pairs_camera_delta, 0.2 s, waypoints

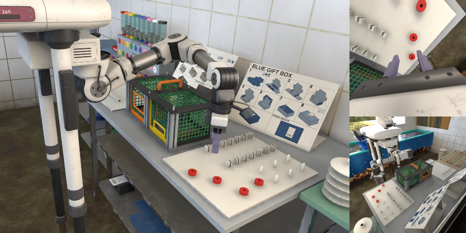R 132 92 975, -6 91 41, -17 40 -90, 47. Base. Camera 1405, 6 -91 -41

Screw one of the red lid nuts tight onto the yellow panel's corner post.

position x=+9 y=+44 z=-11 rotation rx=+0.7 ry=-9.0 rz=-4.0
